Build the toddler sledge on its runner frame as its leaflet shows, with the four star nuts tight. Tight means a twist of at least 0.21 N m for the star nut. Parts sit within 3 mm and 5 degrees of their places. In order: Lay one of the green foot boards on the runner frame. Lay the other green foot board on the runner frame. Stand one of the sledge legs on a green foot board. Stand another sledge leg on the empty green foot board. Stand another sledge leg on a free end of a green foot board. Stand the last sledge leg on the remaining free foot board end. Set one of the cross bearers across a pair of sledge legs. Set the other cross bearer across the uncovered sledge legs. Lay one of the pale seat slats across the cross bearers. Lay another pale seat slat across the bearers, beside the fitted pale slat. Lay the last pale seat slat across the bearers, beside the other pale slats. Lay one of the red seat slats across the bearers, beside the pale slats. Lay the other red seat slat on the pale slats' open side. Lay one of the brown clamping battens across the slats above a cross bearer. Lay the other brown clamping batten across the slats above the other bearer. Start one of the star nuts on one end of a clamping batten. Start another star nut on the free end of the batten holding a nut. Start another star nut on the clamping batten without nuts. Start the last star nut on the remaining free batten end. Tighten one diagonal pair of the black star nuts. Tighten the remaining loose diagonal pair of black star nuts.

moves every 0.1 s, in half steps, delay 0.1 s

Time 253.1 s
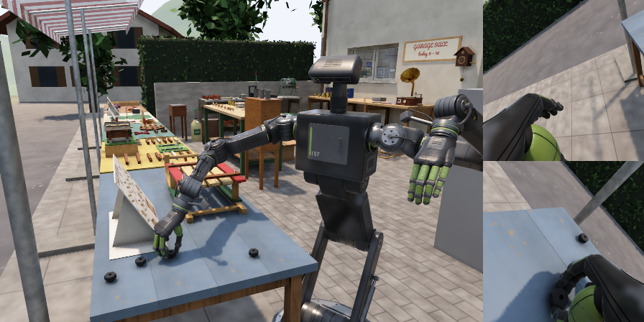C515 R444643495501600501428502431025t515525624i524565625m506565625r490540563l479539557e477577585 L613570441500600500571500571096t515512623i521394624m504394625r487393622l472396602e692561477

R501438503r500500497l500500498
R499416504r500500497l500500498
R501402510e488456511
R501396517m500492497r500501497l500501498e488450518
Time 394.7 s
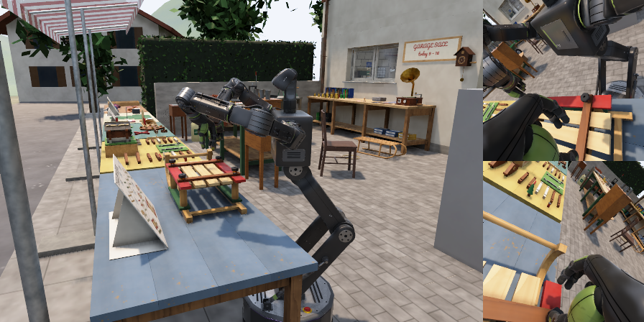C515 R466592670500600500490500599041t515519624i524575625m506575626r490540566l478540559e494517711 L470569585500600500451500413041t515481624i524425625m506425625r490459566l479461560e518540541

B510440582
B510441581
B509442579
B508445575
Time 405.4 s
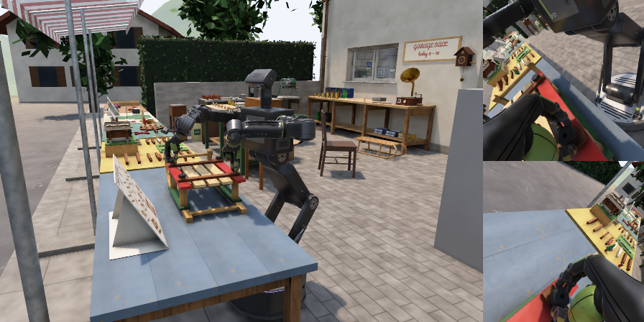C515 R418603646500600500428500570025t514526624i524567626m506566626r490543556l478542551e446551705 L495601610500600501514501401025t516473624i525434626m506434625r490457556l478459551e569555593

R501498503500496500500t500496500i499504500m500504500 Lt501503500i500496500m500496500
Rt500493499i500508499m500508499r500499502l500499502 L502498501500496500500t500507500i500491500m500491500r500501502l500501501
R502498504500498500500t501495500i500506500r500499504 Lt499506500i499493500m500493500r500501504l500501503
R502498504500482500500t501497500i500503500m500504500l501498506 L501498503500486500500t499504500i499496500m501497500r500503505l501503504
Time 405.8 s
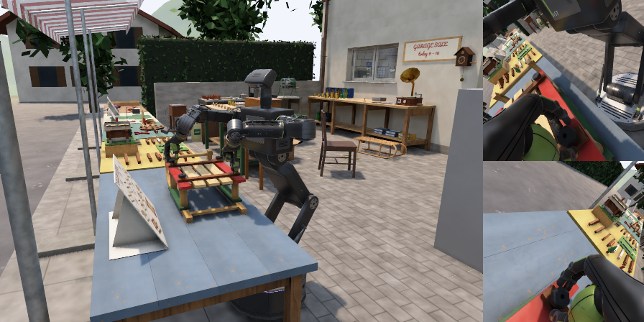C515 R418603646500600500427500568038t514520624i524573625m507572625r490541557l478541552e445551705 L495601610500600500517500401037t517479624i526427626m505427625r490458557l478459552e569555593

R499498504500458500500t501500500r500499506l500499503 L499498504500470500500t499500500i498500500r500501506l501501505
R499498504500432500500t501501500i500499500m500499500l501498504 L501496506500452500500
R501498506500414500500r500500504l501499503e453480567 L502496504498436499500r500499503l500500503
R502496504500404500500r500500502 L501496503498428499500r500500502
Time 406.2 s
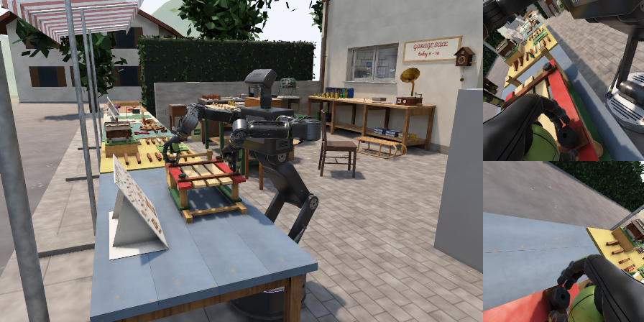C515 R417603646500600500407500536040t515519624i524574625m507574625r490540564l478539557e440549712 L495601610501600500542500409040t516481624i524426626m507426625r490459564l479461557e575555593

R502496504500400500500r500500502l500500502 L501498503500426500500r500500502l500500502
R501498503500400500500e461498582 L501498503502424501500e556500513
R499498502500400500500 L499498504500424500500
R501498503500400500500 L499496504500426500500
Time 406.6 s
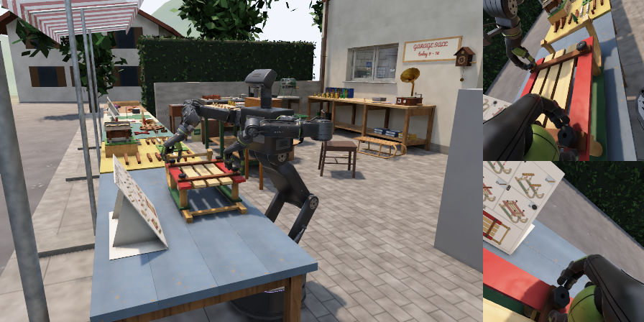C515 R418603646500600500407500464040t515519624i524574625m507574625r490540566l478539559e430547730 L495601610500600500584500446040t516480624i524426626m507426625r490459566l478461559e588556595

R499500504500400500500e476520566 L499498504500426500500
R498498503500404500500 L501498503500428500500
R499498502498412499500 L501496503500434500500
R499498502499416497500 L501498503501436498500
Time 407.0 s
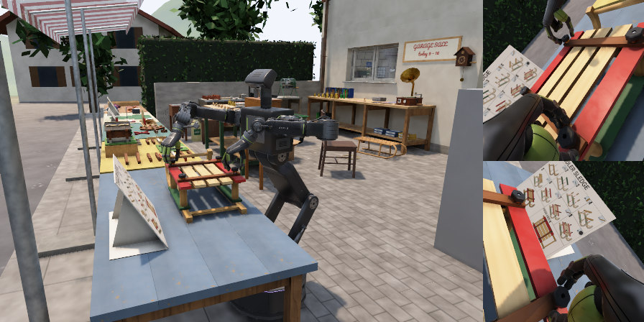C515 R418603646499600501455500411040t515519624i524574625m507574625r490540566l478539559e425550744 L495601610500600500600500496040t516480624i524426626m507426625r490459566l478461559e594556597

R499500502501418498500 L501496503500436500500
R497498501500416500500 L499496504500436500500
R499498502500412500500e506560458 L499498504500434500500e462474492
R499498504500408500500 L498498503501432498500
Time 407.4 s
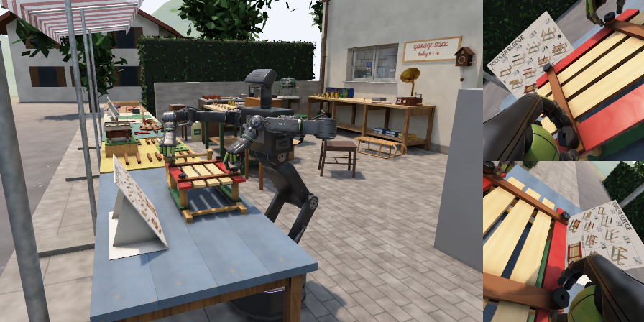C515 R418602646500600501515501401039t515519624i524574625m507574625r490540566l478539559e424558744 L495601610500600500591500543040t516480624i524426626m507426625r490459566l478461559e592555597

R501502506500408500500 L499496502501434498500
R502498501499414502500 L501498503501436498500
R502498501500428500500 L501498503500446500500
R502496501500458500500 L499498504500470500500
